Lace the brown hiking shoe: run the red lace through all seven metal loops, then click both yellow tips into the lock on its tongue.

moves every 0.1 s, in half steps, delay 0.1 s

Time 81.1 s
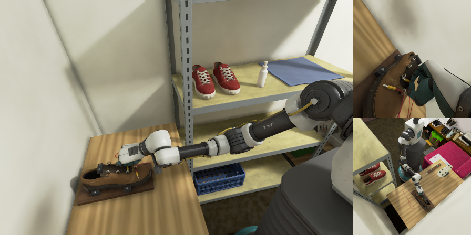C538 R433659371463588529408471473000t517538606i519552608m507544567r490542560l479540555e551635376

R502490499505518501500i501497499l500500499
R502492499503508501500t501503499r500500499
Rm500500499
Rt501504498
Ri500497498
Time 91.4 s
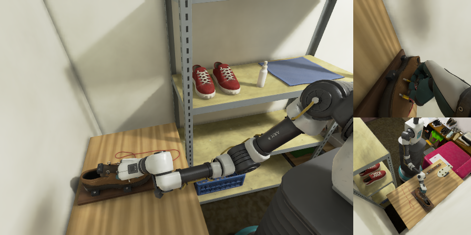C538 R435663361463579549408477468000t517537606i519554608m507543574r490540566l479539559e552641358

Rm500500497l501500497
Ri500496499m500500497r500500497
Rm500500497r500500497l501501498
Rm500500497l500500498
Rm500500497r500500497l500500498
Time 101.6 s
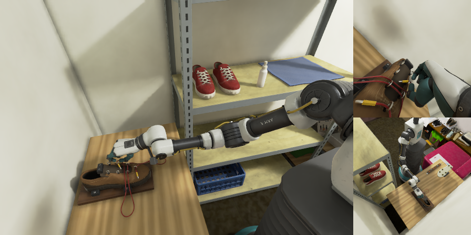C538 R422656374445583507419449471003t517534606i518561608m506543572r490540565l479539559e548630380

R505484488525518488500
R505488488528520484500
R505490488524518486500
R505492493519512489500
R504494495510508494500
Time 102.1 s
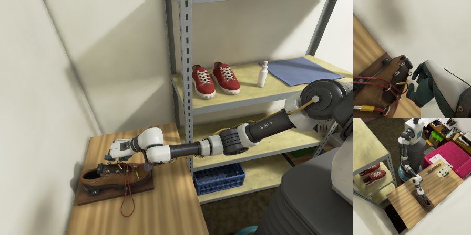C538 R423653373456585529411463474003t517534606i518561608m506544574r490540566l479539560e544632371

hold
hold
hold
hold
R502490499500492500500
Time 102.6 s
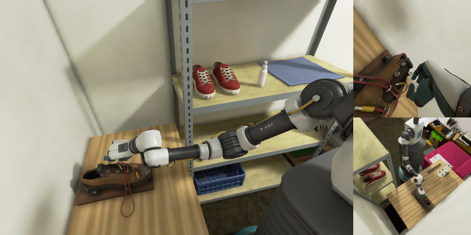C538 R423653372460585534409466475003t517534606i518561608m506544574r490540566l479539560e543633369

R503486501502484499500
R503484501502472499500
R504490500501464497500
R507498496500460496500
R508506493500460496500
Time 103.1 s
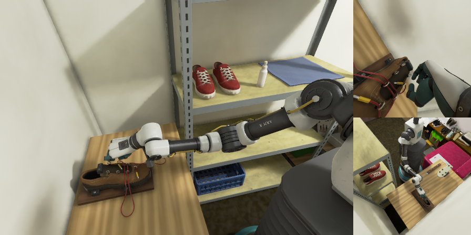C538 R423651372455585526415468458003t517534606i518561608m506544574r490540566l479539560e544630374

R508512490500460496500
R508512490501460497500
R508512490501460497500
R508512490500460496500
R507514491500462496500
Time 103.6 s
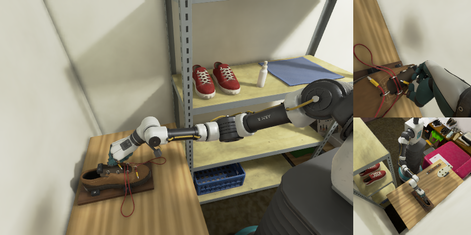C538 R425655370451587511433471432003t517534606i518561608m506544574r490540566l479539560e543625383

R505514493500464496500
R501514495501472497500
R498512497499480498500
R500508496500490500500
hold
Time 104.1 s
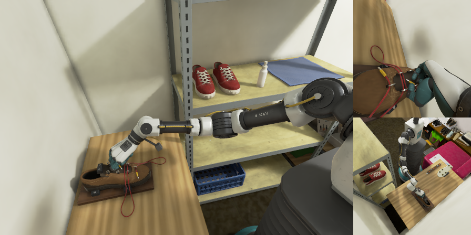C538 R424660368452588499450473418003t517534606i518561608m506544574r490540566l479539560e537620383

R503496498
R502494499500500500500
Rt500504500i501495500
R503496498
Rt500499500i501495500
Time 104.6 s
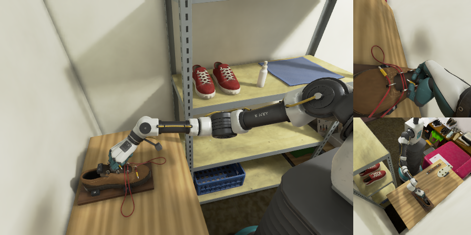C538 R424660368452588499451473417001t518535606i518559608m506544574r490540566l479539560e537619382

Ri501495500
Ri500495500
Rt500502499i500498498m500500499r500500499
Rt500505499i500497498m500500497r500500497l500500498
Rl501500497
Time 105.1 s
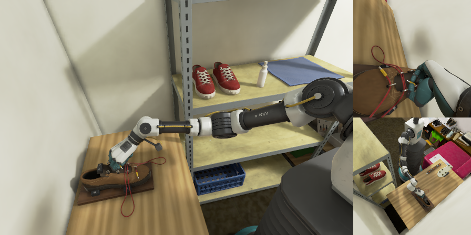C538 R424660368452588499451473417000t518534606i519553607m506544574r490540566l479539559e537619382

Ri500498499m500500497r500500497
R502494499497506499500m500500497r500500497l501501497
R502494499494512497500i500497499m500500497r500500497
R502494499487520494500t500504499m500500497l500500498
R501492497483526494500m500500497r500501498l500500498
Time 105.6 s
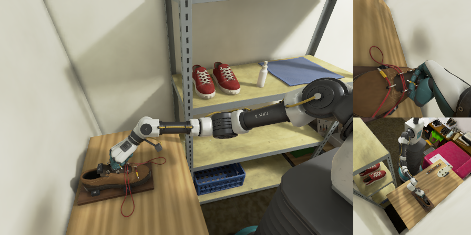C538 R424660368454589499446471421000t518536606i519552608m507544569r490540561l479540555e537620382

R501492497482530492500i501497498m500500497l500501498
R501492497482532492500t500504498i501496498r500501498
R499492498482532492500
R501492497480532493500r499501499
R501492497480532493500
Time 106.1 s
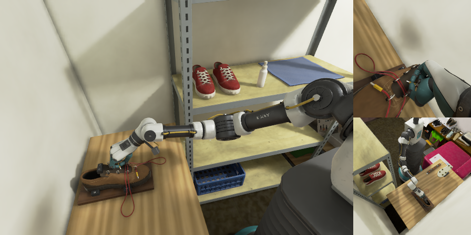C538 R424659368459591496427464442000t517536606i519552608m507544566r490541558l479541553e540623382

R501494497480532493500t502505498m500500499
R501498497482532492500r500501499l500500499
R501498495482530492500
R503500489484526493500
R506500483488518495500
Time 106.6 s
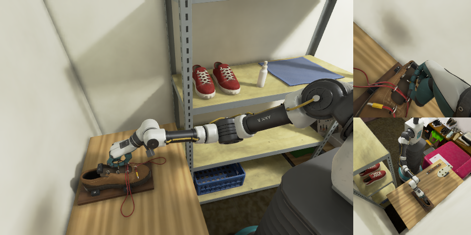C538 R424658368463593491413462469000t517537607i519552608m507544565r490542558l478541552e542626380

R507498480495510499500t501503498i500497498
R507496477t501502499i500498499m500500501r500500501l500500501
R507494480m500500502r500499502l501500502
R505496485
Rt500501500i500499500m500500499r500500499l500500499
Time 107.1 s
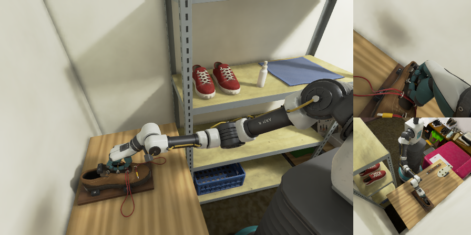C538 R425658363464593490411462476000t517537606i519552609m507544566r490542559l478541553e543628377

R504498495t500499500i500501500
Rt500496500i500503500
Rt500494501i499505500
Rt500496500i499507499m500501503r500499504l501499502
Rt500499500m500500506l501498503
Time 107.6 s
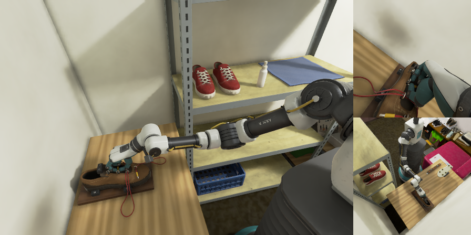C538 R425658363464593490411463475002t517533607i518556609m507544565r490542558l478541552e544629377

Rt500502499m500499507l501499505
Rm500499506r500500502
R502494503502502499500t500501500r500500502l500500503
R502494508501504497500r500500502
R501492513501508497500m499500501r500500502l500500502
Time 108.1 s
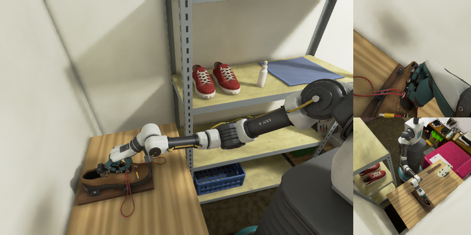C538 R425658363464593491410463476003t517534606i518561608m507543573r490541563l479539557e543629377

R501492518501510495500r500500502
R501494513502508496500m500500501
R502496508501506497500r500499501
R501496502r500499501
hold
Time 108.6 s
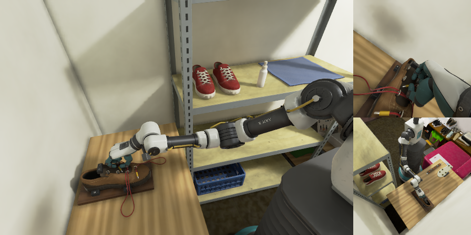C538 R425658366467594493408466481003t517534606i518561608m507543574r490541565l478539559e543628377

hold
hold
hold
R503488498504494502500
R503484498508486502500
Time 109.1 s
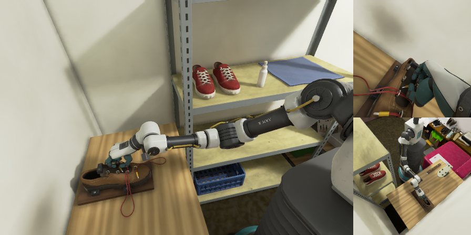C538 R424658366467594493408466481003t517534606i518561608m507543574r490540566l478539559e543628377

R503480498512476505500
R502484499515470505500
R503490501517468506500
R504496502518466503500
R505500501518466503500
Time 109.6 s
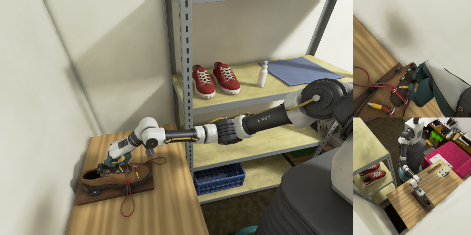C538 R424655367464593497416466458003t517534606i518561608m507543574r490540566l478539559e541625380

R503500501517464506500
R504502500517464506500
R503500501517466506500
R503504501516468504500
R502508499515472505500
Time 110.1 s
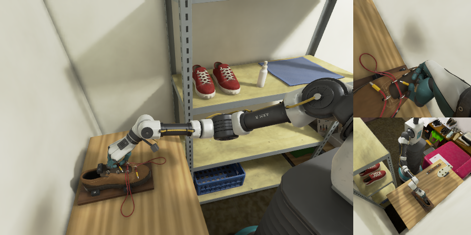C538 R424656367461592500433472431003t517534606i518561608m507543574r490540566l478539559e538621381

R502512499512478505500
R502512499508486502500
R500508500504492500500
hold
hold
